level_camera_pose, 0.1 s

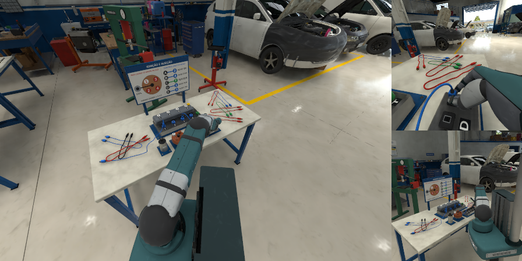R 138 761 866, -32 71 62, 89 1 45, 0, tips 17 36 125, 16 57 125, 7 45 63. Base. Head -85 45. Camera 1628, 0 70 71, 100 0 0
R534690466468571562589501545000t500500500i500500500m500500500 B500500500 E500500

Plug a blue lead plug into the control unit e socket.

R534694466467572561589502545000t502531485i506471484 E499500
